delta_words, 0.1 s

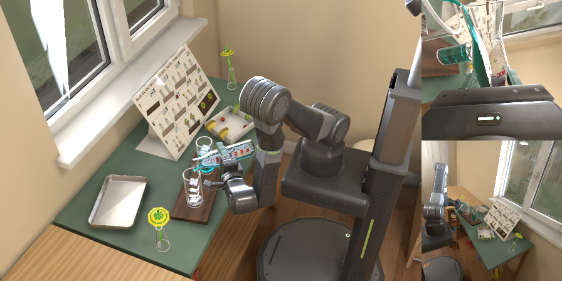R -34 1041 1085, -28 2 96, 10 -99 4, 57. Base. Camera 1220, -4 67 74, 100 6 0

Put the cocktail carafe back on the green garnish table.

R left 1 up 3 tipright 1 close 10 B500500500
